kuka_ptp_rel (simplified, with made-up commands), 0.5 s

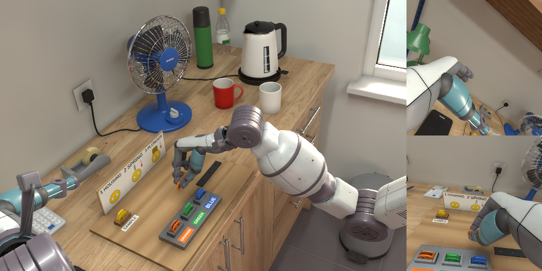R joints 50 15 -7 113 15 -86 41, 791 -188 96, 26 36 -89, 93 -35 13, 0, tips 21 48 153, 24 68 156, 9 56 78. L joints 75 34 -5 104 60 -76 73, 814 241 456, 31 -87 -37, -94 -34 1, 119, tips 21 13 152, 30 -130 154, 6 -130 154. Torso joints 479. Camera 357 549 873, 35 -72 -60, -92 -38 -8

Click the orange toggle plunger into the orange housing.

R: PTP_REL {A1 -2.31, A2 -1.63, A3 -10.23, A4 5.62, A5 -9.39, A6 2.93, A7 8.13}
L: PTP_REL {A1 -0.02, A2 0.02, A3 0.04, A4 -0.05, A5 0.05, A6 0.02, A7 -0.05}
